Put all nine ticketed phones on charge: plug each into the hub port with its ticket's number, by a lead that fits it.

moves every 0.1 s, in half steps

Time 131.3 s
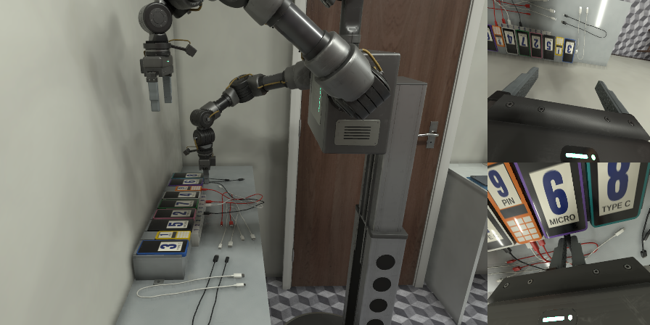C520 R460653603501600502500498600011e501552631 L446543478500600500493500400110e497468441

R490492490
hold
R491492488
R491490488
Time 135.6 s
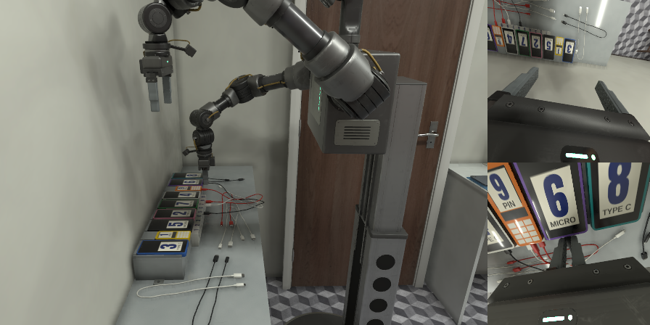C520 R459654604501600502499498600011e501552631 L446543478500600500493500400110e497469441

hold
hold
R502494500500500502500
R508472498500504504500
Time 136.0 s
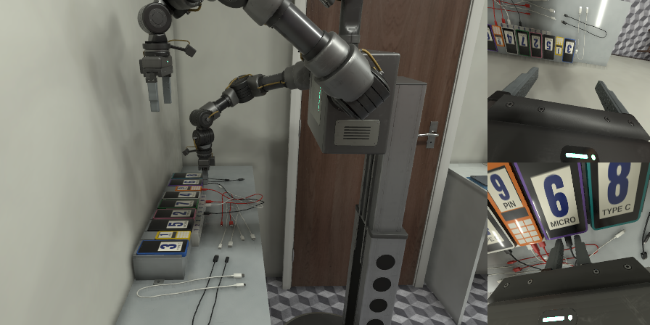C520 R459653604500600502499498600022e502552632 L445543478500600500493500400110e497469441

R518452503500510506500
R531448515501526514500
R539458534503540520500
R541478556503546522500
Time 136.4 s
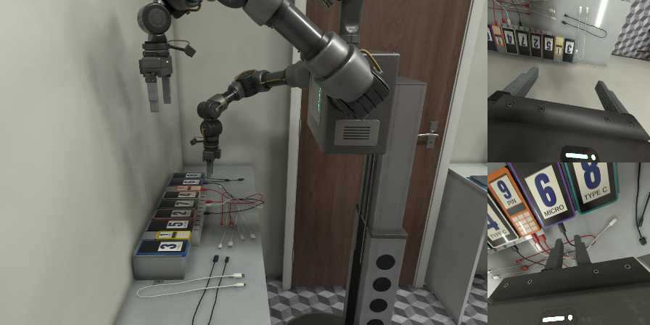C520 R465644607491600504517498599022e509547643 L445543478500600500493500400110e497469441

R539496572505548524500
R538508582507550524500
R532512580509550522500
R527526567513548521500
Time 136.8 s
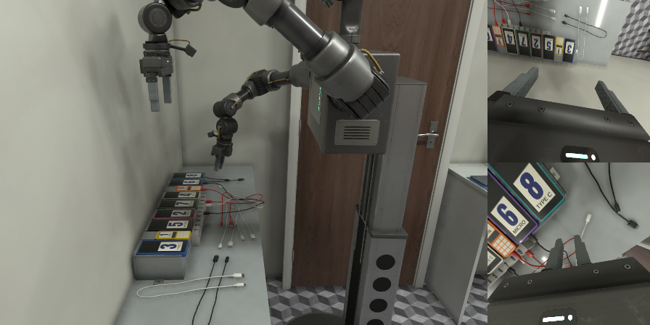C520 R473644623477596514551499586022e523549655 L446543478500600500493500400110e497469441

R522540551515548521500
R513554531515546519500e491540482
R505560518515540515500e474544465
R502558510513534513500
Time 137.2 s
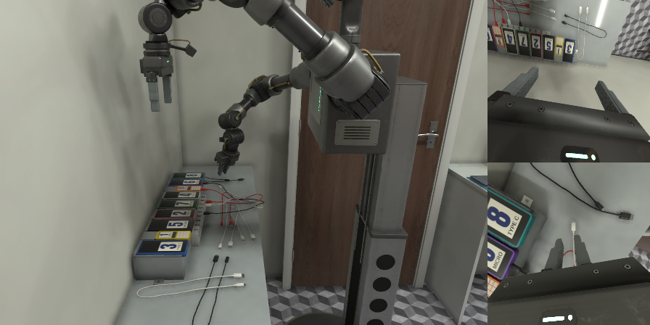C520 R476654631472590533576500565022e523556652 L446543478500600500493500400110e497468441

R502552504512530511500
R502540502510522506500
R502528502508516504500
hold
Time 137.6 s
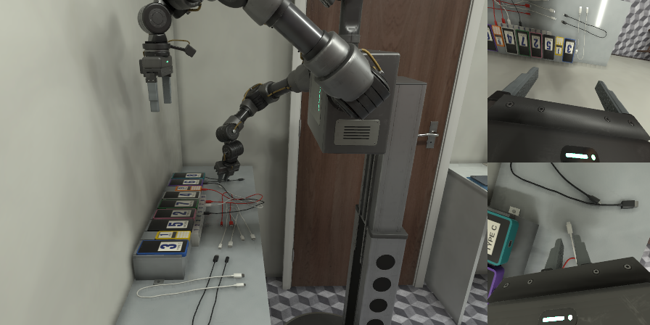C520 R476664632474586544586500550022e519565645 L445543478500600500493500400110e497468441

hold
hold
R500500500
R498504504
R493514514500498500500
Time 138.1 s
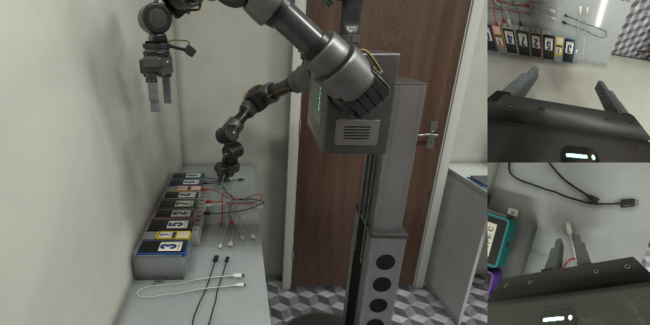C520 R476664632474586544587500550022e518565644 L446543478500600500493500400110e497468441

R489522524500496500500
R487526525
R489526524500496500500
R491524518
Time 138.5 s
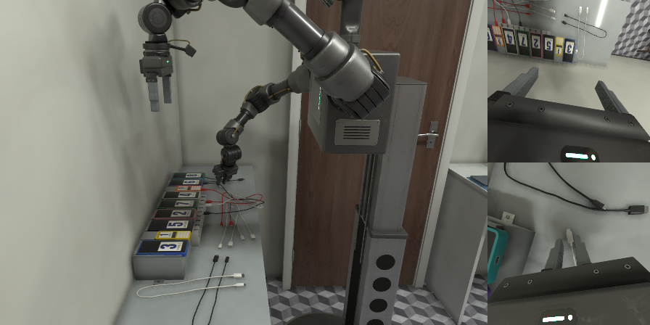C520 R473669637474586544586500552022e520566645 L446543478500600500493500400110e497468441

R493520512500498500500
R496516504
R500512500
R502506500
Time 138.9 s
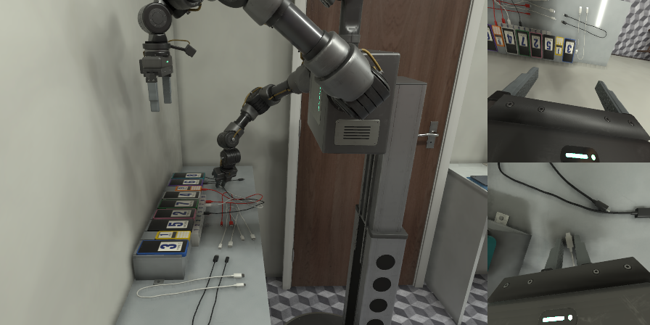C520 R472673639473586544585500552022e520568644 L445543478500600500493500400110e497468441

R500502500
R500500500
hold
R500500500500500500478
hold
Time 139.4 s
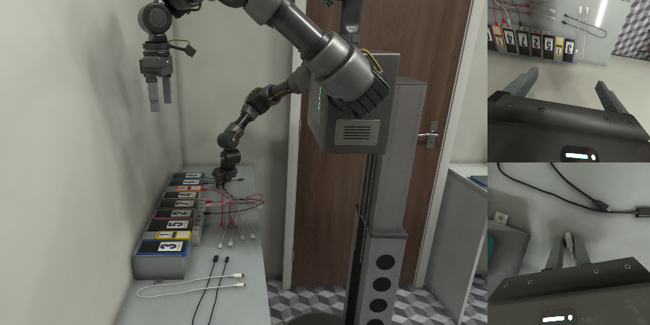C520 R472673639473586544585500552014e520568644 L446543478500600500493500400110e497468441

hold
hold
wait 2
R500472500500492500500
R498440498500482500500
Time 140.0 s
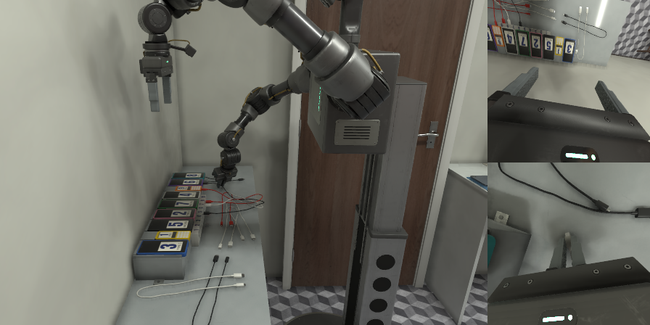C520 R472672639472586543584500554011e520567645 L445543478500600500493500400110e497468441

R496414498500464500500e524432553
R496404496500448498500e537420562
R498402492500442500500e553422564
R503412484498440500500
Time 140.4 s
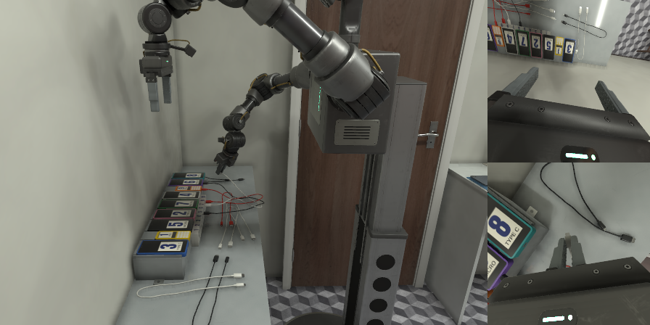C520 R472652638460586532562499579011e528552657 L445543478500600500493500400110e497468441

R514446463498438500500
R517482445500438500500
R501520440500440500500
R476542451500448500500
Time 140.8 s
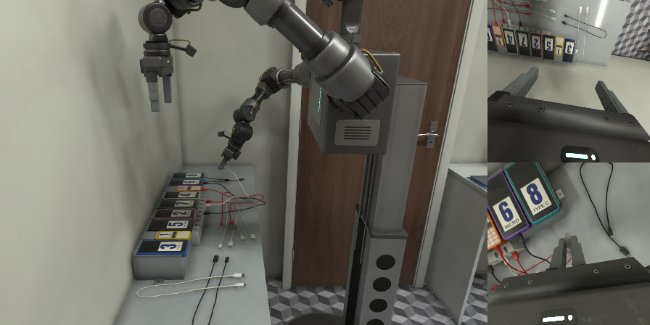C520 R474647628451586512522499598011e537547664 L446543478500600500493500400110e497469441

R455540470498460500500
R445526487498472500500e469510481
R450512496500484502500e471502483
R464504498
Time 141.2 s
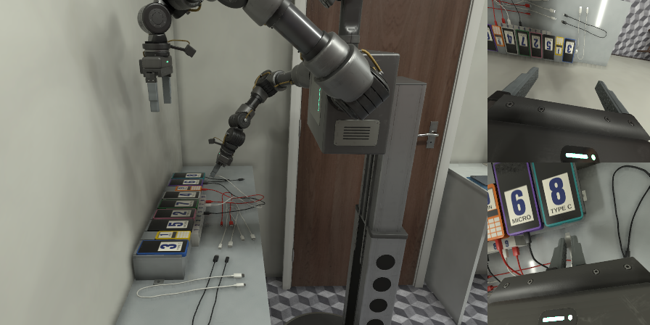C520 R463653624449586500500500600011e531550660 L445543478500600500493500400110e497469441

R484500499500500500500
hold
hold
hold
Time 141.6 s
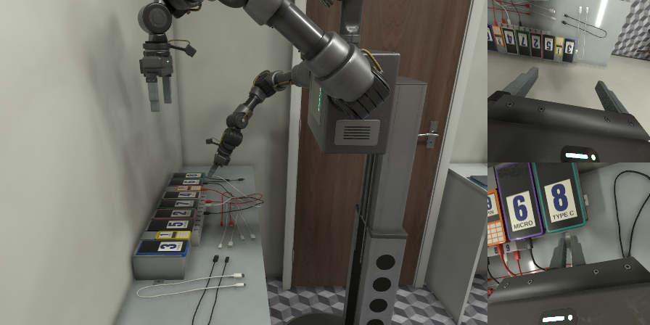C520 R461653624449586500500500600011e530550659 L446543478500600500493500400110e497468441

R496502500
R494502500
R492502500
R492500500
